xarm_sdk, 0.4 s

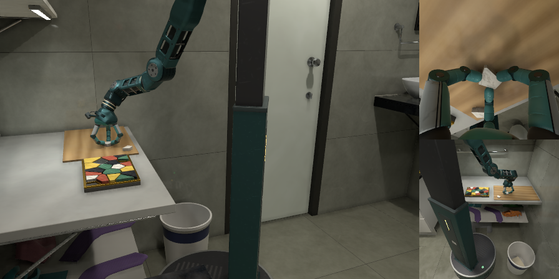R 501 -113 16, 0 0 -100, -60 -80 0, 30, tips 0 -23 136, 20 12 137, -20 12 137. Base. Camera -193 1190 470, 18 -94 -29, -98 -19 1
arm.set_servo_cartesian([501.0, -113.0, 15.6, -179.9, 0.2, -37.2])
arm.set_gripper_position(172)
arm.move_thumb(0.0, -23.0, 135.8)
arm.move_index(20.4, 11.8, 136.9)
arm.move_middle(-20.1, 11.6, 136.8)
base.move(0.0, 0.0, 0.0)

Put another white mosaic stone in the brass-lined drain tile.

arm.set_servo_cartesian([496.6, -107.1, 35.7, -179.9, 0.1, -37.7])
arm.set_gripper_position(85)
arm.move_thumb(0.0, -19.9, 134.2)
arm.move_index(12.3, 7.7, 132.2)
arm.move_middle(-12.1, 7.6, 132.1)
base.move(-0.1, 0.0, 0.0)
